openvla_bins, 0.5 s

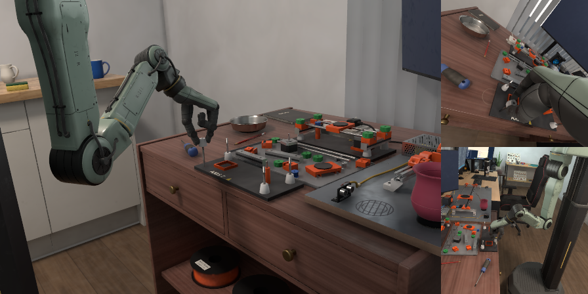R -52 -26 1154, 7 95 30, 93 -17 33, 6, tips 20 38 149, 21 72 150, 8 54 76, -13 52 68. Base. Camera 412, -6 -95 -30

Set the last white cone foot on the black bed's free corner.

128 135 130 128 128 128 0 128 128 128 128 128 128 128 128 128 128 128 128 128 128 128
